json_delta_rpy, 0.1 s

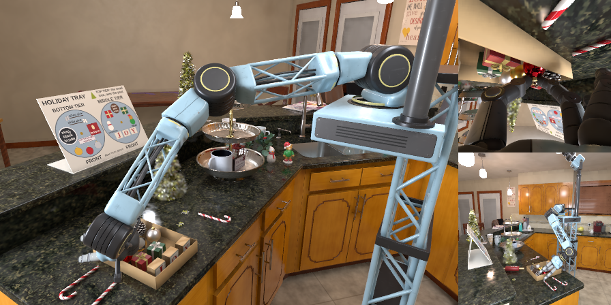R 616 559 66, 56 -50 -66, 70 71 5, 8, tips 0 -17 176, 30 117 164, 0 14 178, -30 116 164. Base. Camera -94 1044 681, 52 -78 -35, -83 -56 1

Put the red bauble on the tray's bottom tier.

{"arm": {"position": {"x": 0.0, "y": 0.0, "z": 0.5}, "grip": 0.00}}
